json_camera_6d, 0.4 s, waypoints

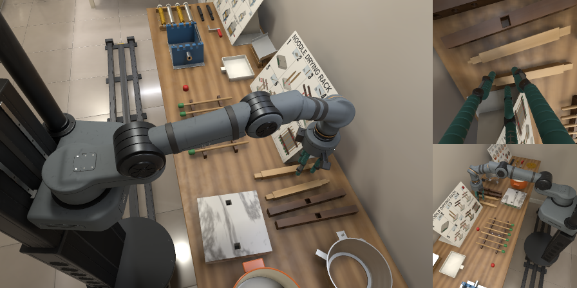R 309 82 999, -4 57 82, -74 53 -41, 47. Base. Camera 900, 3 -58 -82
{"arm": {"position": [0.309, 0.082, 0.999], "rotation": [0.667, 0.624, -0.407, -0.744, 0.532, -0.405], "gripper": 0.047}, "base": [0.000, 0.000, 0.000]}

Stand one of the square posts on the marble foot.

{"arm": {"position": [0.292, 0.082, 0.998], "rotation": [0.667, 0.624, -0.407, -0.744, 0.532, -0.404], "gripper": 0.047}, "base": [0.000, 0.000, 0.000]}
